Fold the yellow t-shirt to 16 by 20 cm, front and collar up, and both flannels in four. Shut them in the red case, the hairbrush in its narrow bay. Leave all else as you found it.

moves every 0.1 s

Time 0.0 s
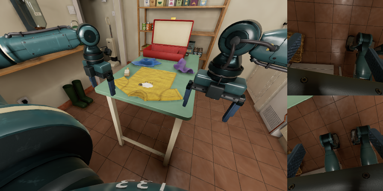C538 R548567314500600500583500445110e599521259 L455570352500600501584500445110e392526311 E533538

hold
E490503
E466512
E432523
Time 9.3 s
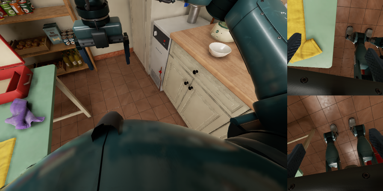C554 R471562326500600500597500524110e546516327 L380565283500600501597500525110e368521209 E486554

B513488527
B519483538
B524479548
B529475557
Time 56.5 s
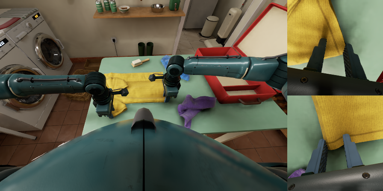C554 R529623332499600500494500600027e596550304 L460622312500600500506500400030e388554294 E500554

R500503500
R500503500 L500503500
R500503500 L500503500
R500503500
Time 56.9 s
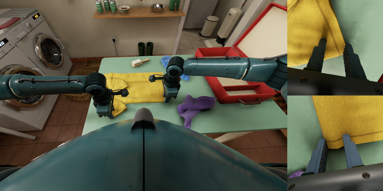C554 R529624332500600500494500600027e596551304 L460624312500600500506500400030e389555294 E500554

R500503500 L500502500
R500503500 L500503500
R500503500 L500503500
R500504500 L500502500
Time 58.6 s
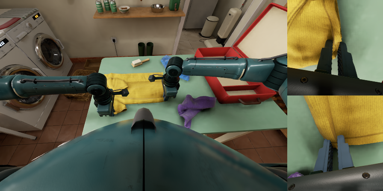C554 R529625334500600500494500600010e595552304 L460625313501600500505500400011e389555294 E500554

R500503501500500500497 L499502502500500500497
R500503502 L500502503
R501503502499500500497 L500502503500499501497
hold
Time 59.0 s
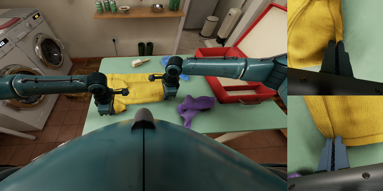C554 R529625335500600500494500600002e595552305 L460625314500600500506500400003e389555294 E500554

R501503501 L499502502500500500500
R500503502 L499503503
hold
R501503502
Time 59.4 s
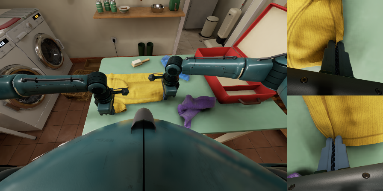C554 R529625335500600500494500600002e595552305 L460625315500600500506500400003e389555294 E500554

hold
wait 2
R501501501 L499498502
R501499501 L499494502
R500498501 L500492502
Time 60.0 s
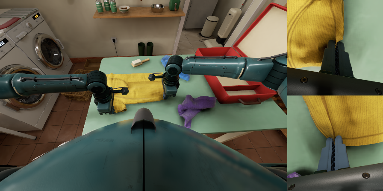C555 R529625335500600500494500600002e595551304 L460624315500600500506500400003e389555294 E500554

R500497501 L500490502
R500496501 L500489503
R500495501 L500489504
R500495501 L500489504
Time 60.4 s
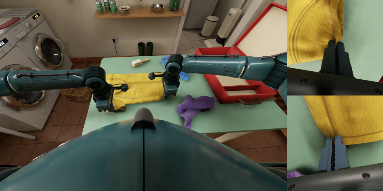C554 R529623335500600500494500600002e595551305 L460620316500600500506500400003e389553294 E500554

R500495502 L500488505
R500495503 L500487506
R500494503 L500487507
R500494503 L499487508500500501500
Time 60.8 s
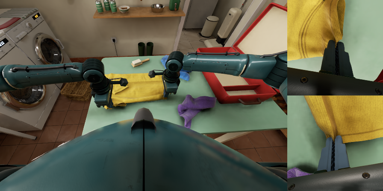C554 R529621336500600500494500600002e595550305 L460614318500600500506500400003e389551295 E500554

R500494504 L499486510
R500494505 L499486513
R499493505 L499486516
R499494506 L499487518
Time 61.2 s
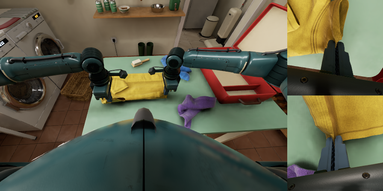C554 R529618338500600500494500600002e594549305 L459608323500600500506500400003e390548297 E500554

R500494507 L499487519
R500495508 L499488521
R499495508 L499490523
R499495508 L498491524e506492506
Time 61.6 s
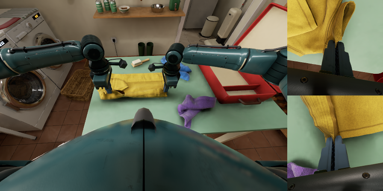C554 R528616341500600500494500600002e593548306 L459603331500600500506500400003e392546299 E500554

R500496509 L498492525
R500497509 L498495526
R500499510 L499498527
R500500510 L499500527
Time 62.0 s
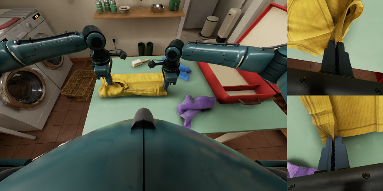C554 R528615345500600500494500600002e592547307 L458600343500600499506499400003e396544302 E500554

R500501509 L498502527
R499501509 L498504526
R499501509 L498505525
R500502508 L498506523501500501500
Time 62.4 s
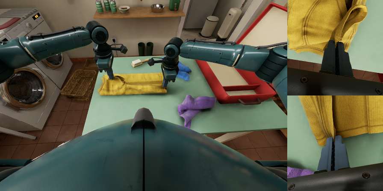C555 R528615349500600500494500600002e589548308 L458602354500600499505499400003e401545305 E500554

R500503507 L499508521
R500503507 L499510520
R500504507 L499512519
R499505506 L499513516
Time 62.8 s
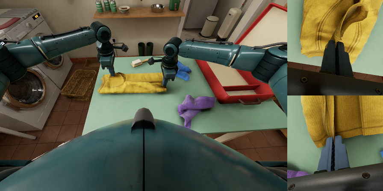C554 R528616352500600499494500600002e588548309 L457606363500600499506499400003e407547308 E500554

R500506505 L499514513
R500505504 L499513510
R500505503 L500512508
R500505502 L500512506e505501502
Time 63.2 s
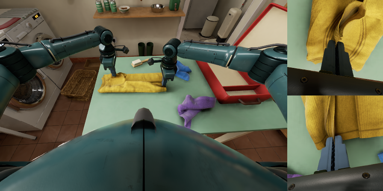C554 R528618354500600500494500600002e586550309 L457611367500600499506500400003e410549310 E500554

R500505501e498500501 L500512505
R500505501e498499501 L500511505
R500504502 L500511504
R500505501 L499511503
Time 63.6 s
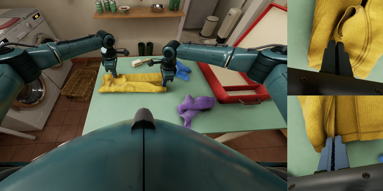C554 R528620355500600500494500600002e586550310 L457616369500600500506500400003e413550310 E500554

R500504501 L500510502
R500504501 L500510502
R500504501 L500509501
L500506501
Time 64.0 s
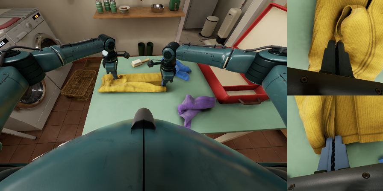C554 R528622355500600500494500600002e585551310 L457620370500600500506500400003e414552311 E500554

hold
hold
hold
L500499498
L500499496
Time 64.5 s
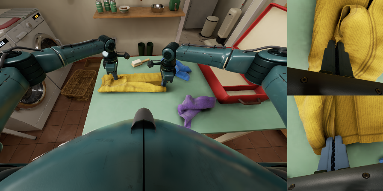C554 R528622355500600500494500600002e585551309 L457621370500600500506500400003e414553310 E500554

R500499500501501499500 L500499495
L500499494
L500499492
L500499492500500499500
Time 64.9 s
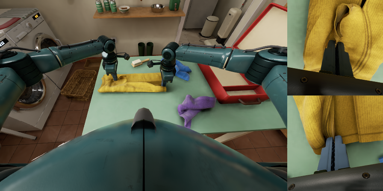C554 R528622355500600501495500600002e585551310 L457620367500600500506500400003e412552310 E500554

R500499500 L500499494
L501499496
hold
hold
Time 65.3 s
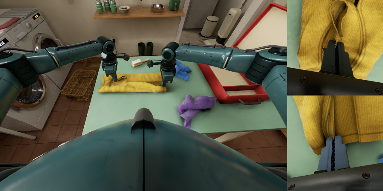C554 R528622355500600500495500600002e585551310 L457620366500600500506500400003e410552309 E500554

hold
R500500501500500500510 L500500501500500500510
R500500503 L500501502500500500509
R499500504 L500501503
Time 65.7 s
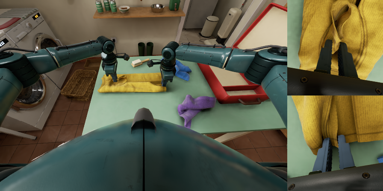C554 R528622356500600500495500600012e585551310 L457620366500600500506500400012e410552309 E500554

R499500504500500500509 L500500503500500500508
R500500504 L500500503
R500501504500499500505 L500500504501500501507
R500501504 L500500503
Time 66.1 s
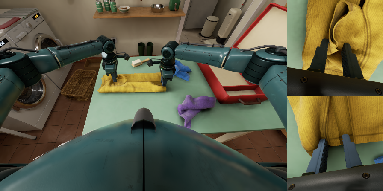C554 R528622358500600500494500600026e584551310 L457620368500600501506501400024e411553309 E500554

R500500503 L500500502500500500500
hold
hold
hold
R499499506500500501503 L500498503500500500503
